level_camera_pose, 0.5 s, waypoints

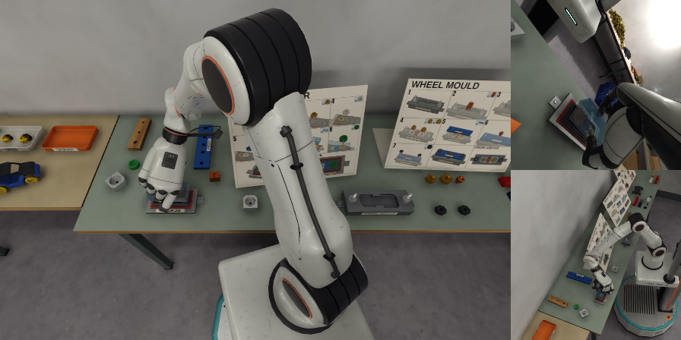R -277 686 368, -43 90 2, -2 1 -100, 31, tips 23 29 158, 24 98 155, 9 64 89, -15 61 79, -31 60 72. Camera 1523, 0 83 55, 100 0 0
R431672342457590502498501400031t500500500i500500500m500500500r500500500l500500500

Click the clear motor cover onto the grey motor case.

R431672342456590502498501400015t501513497i502489497l501500501
